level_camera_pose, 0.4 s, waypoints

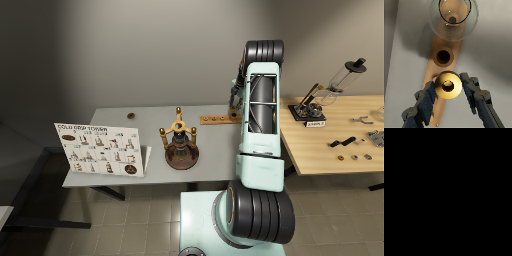R 266 697 658, 1 100 1, 52 1 -85, 45. Base. Camera 1575, 0 82 58, 100 0 0
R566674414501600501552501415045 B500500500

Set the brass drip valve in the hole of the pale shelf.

R542654396500600500552500415034
